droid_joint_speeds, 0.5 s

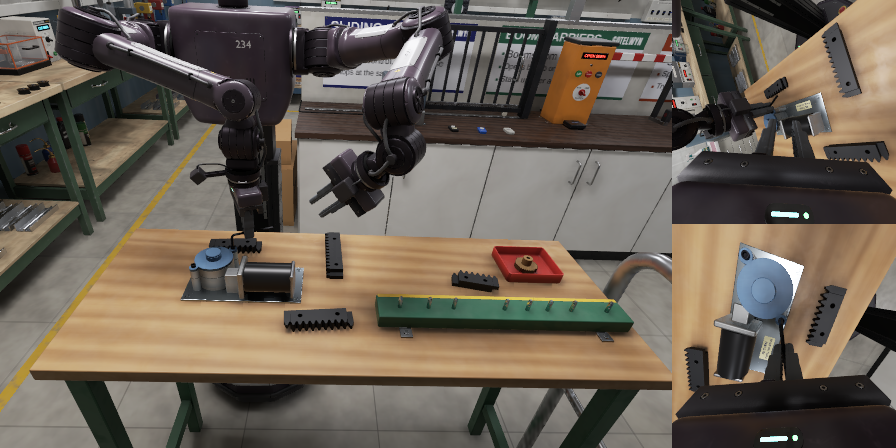R joints 101 -1 -108 87 -72 12 66, 430 71 103, -1 0 -100, -93 -38 1, 4. L joints 113 47 -126 79 -74 63 90, 479 229 203, -35 -61 -71, 35 61 -70, 22. Torso joints 778. Base. Camera 1147 228 587, -84 4 -54, 2 100 5

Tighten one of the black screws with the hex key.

[0.01, -0.04, -0.04, -0.12, 0.03, 0.06, 0.61, 1.00, -0.01, 0.00, 0.00, 0.00, 0.00, 0.00, 0.00, 0.80, 0.002, 0.000, 0.000, 0.000]
